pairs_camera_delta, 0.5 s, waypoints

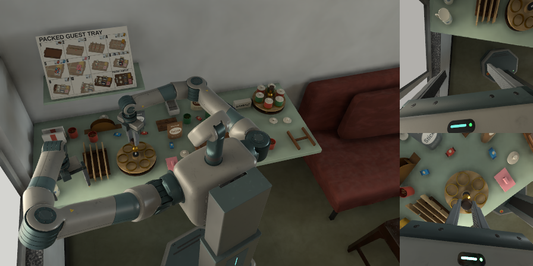R -336 42 1800, -4 66 75, 82 45 -36, 31. L -527 233 1457, -3 66 75, 84 -38 38, 128. Base. Camera 1558, 4 -66 -75

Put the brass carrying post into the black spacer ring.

R: position x=+0 y=+7 z=+8 rotation rx=+0.1 ry=+0.0 rz=+0.0 grip=-11 | L: position x=-1 y=+0 z=+0 rotation rx=+0.1 ry=-0.1 rz=+0.0 | base forward=+0 left=+0 turn_left=+0.0
